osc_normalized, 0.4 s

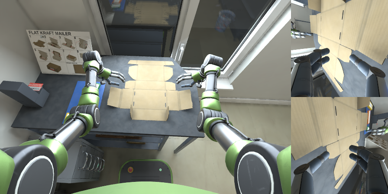R 634 -234 903, 2 77 -64, 4 64 77, 50, tips 0 -34 145, 12 32 147, -12 32 147. L 648 169 904, -4 -75 -66, 0 66 -75, 50, tips 0 34 145, 12 -33 146, -12 -33 146. Base. Head 0 60. Camera 103 0 1653, 50 0 -87, 0 -100 0

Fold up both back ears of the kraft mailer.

[0.088, 0.068, -0.161, -0.054, -0.006, 0.007, 0.20, 0.000, 0.000, 0.000, 0.000, 0.000, 0.000, 0.000, 0.000, 0.000, 0.087, -0.077, -0.159, 0.012, -0.037, -0.008, 0.21, 0.000, 0.000, 0.000, 0.000, 0.000, 0.000, 0.000, 0.000, 0.000, 0.000, 0.000, 0.000, 0.000, 0.000]
